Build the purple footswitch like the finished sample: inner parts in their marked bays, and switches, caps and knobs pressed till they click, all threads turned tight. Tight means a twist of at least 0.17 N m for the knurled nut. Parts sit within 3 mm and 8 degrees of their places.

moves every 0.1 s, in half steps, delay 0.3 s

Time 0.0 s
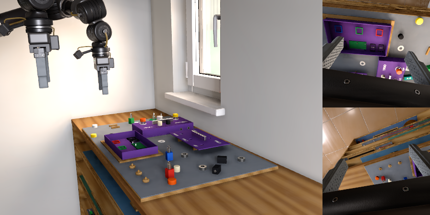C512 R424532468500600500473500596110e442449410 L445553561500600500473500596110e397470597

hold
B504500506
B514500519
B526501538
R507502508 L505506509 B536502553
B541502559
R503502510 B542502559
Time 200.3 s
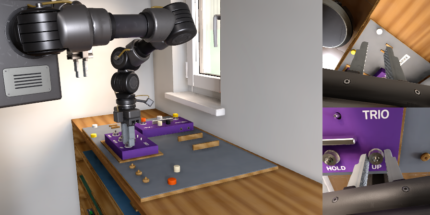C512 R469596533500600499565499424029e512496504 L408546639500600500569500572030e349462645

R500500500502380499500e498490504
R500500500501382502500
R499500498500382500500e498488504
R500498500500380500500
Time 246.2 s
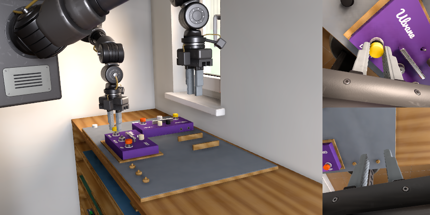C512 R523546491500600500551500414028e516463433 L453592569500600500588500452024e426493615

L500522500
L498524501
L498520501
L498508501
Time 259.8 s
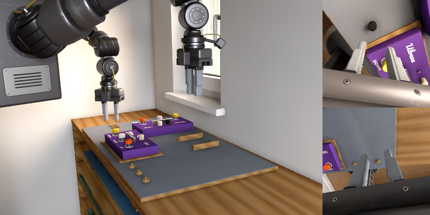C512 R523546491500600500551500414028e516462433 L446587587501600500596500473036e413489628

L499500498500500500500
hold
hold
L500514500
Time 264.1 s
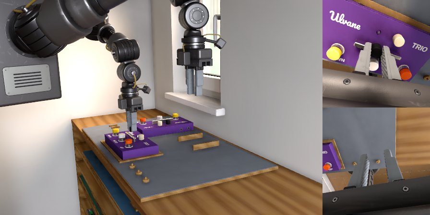C512 R523546491500600500551500414028e516462433 L470590557500600500552500415019e436490598

L507520505
L501520502
L500518500
L500516500
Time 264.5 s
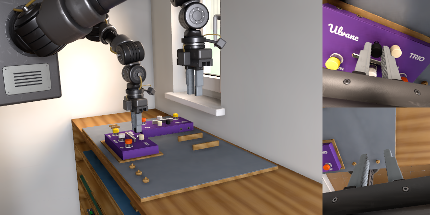C512 R523546491500600500551500414028e516462433 L475592560500600500552500415019e436491597

L500516500
L500518500
L500520500
L498524501
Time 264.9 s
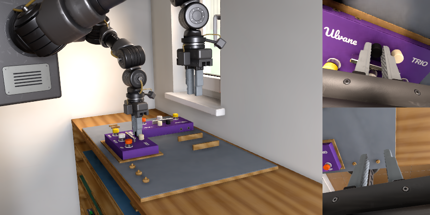C512 R523546491500600500551500414028e516462433 L475596560500600500552500415019e437494597

hold
L498520501
L498508501
L498498501
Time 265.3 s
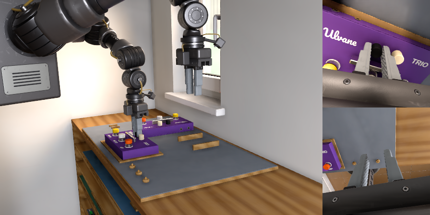C512 R523546491500600500551500414028e516462433 L475596560501600500552500415019e437495597

L498496501
hold
L499496498
hold
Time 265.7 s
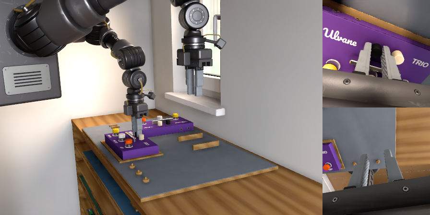C512 R523546491500600500551500414028e516462433 L475596560500600500552500414019e437495597

hold
hold
L500500500500500500510
L498500501500500500509
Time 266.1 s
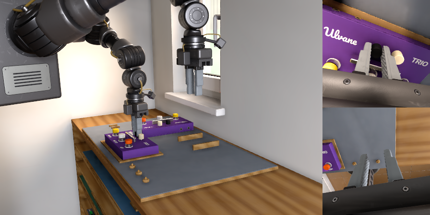C512 R523546491500600500551500414028e516462433 L475596560500600500552500415019e437494597

hold
hold
L500500500
hold
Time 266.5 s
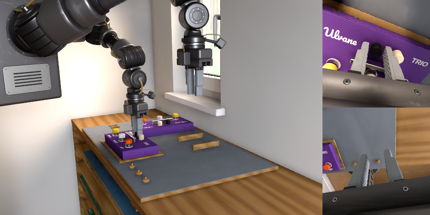C512 R523546491500600500551500414028e516462433 L475596560500600500552500415029e437494597

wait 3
L500488500
L500472500
L500446500
L497422502
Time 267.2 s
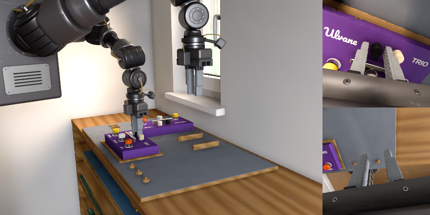C512 R523546491500600500551500414028e516462433 L474596560500600500552500415028e437494597

L489402504
L478392510500500500540e473414520
L459396521500500500540
L439412530501500502540
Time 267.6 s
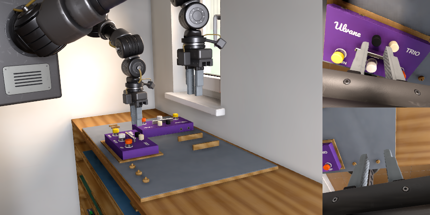C512 R523546491500600500551500414028e516462433 L474583560500600500552500415028e436487598

L426450536499500503540
L424484537498500501540
L443504528498500501540
L464506518501500502534
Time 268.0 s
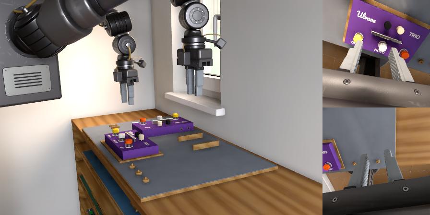C512 R523546491500600500551500414028e516462433 L465563565501600501552500415055e428471605

L483504507501500502500
hold
hold
hold
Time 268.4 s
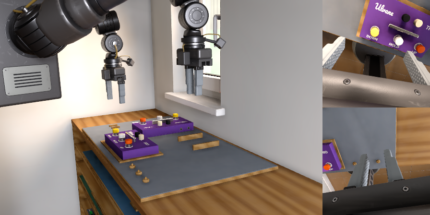C512 R523546492500600500551500414028e516462433 L454564570501600500552500415110e421469614

hold
hold
hold
hold
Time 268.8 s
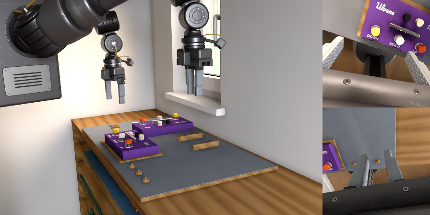C512 R523546491500600500551500414028e516462433 L454564570500600500552500415110e421469615

hold
hold
hold
hold
hold
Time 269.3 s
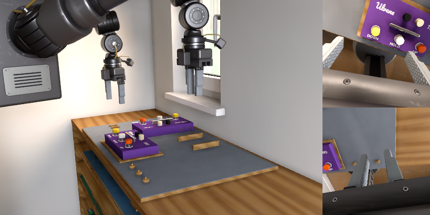C512 R523546491500600500551500414028e516462433 L454564570500600500552500415110e421469615

hold
hold
hold
hold
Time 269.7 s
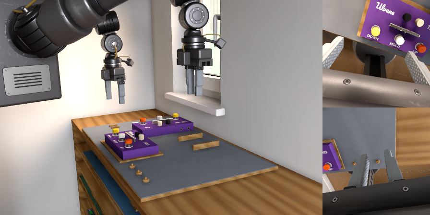C512 R523546491500600500551500414028e516462433 L454564570500600500552500415110e421469615

hold
hold
hold
hold
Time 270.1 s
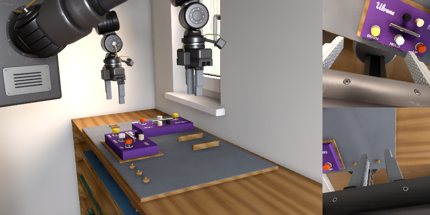C512 R523546491500600500551500414028e516462433 L454564570500600500552500415110e421469615

done
